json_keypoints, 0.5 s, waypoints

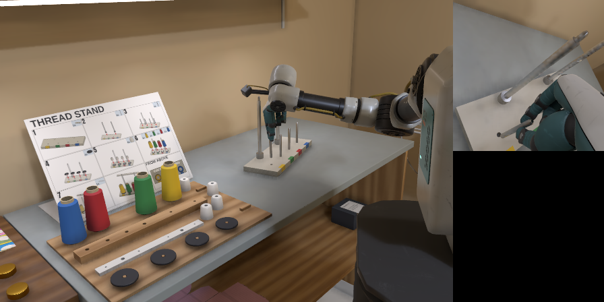R 424 -614 119, 0 0 -100, 37 -93 0, 0, tips 15 37 124, 16 55 126, 7 44 68, -10 41 60, -22 40 54. Base. Camera 192 614 523, 28 -90 -34, -96 -28 -5
{"arm": {"points": [424.6, -614.0, 239.4, 420.7, -604.8, 119.4, 428.2, -623.4, 119.4], "thumb": [15.4, 36.7, 124.0], "index": [16.2, 55.4, 125.7], "middle": [6.5, 43.5, 67.9], "ring": [-9.7, 41.3, 60.0], "little": [-21.6, 40.0, 54.5]}, "base": [0.0, 0.0, 0.000]}

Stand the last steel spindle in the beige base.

{"arm": {"points": [423.7, -618.2, 236.6, 420.0, -608.4, 116.6, 426.9, -627.3, 116.6], "thumb": [15.9, 41.3, 123.3], "index": [16.7, 49.7, 124.2], "middle": [6.5, 43.6, 67.3], "ring": [-9.8, 41.4, 59.4], "little": [-21.3, 40.0, 54.6]}, "base": [0.1, 0.1, 0.000]}
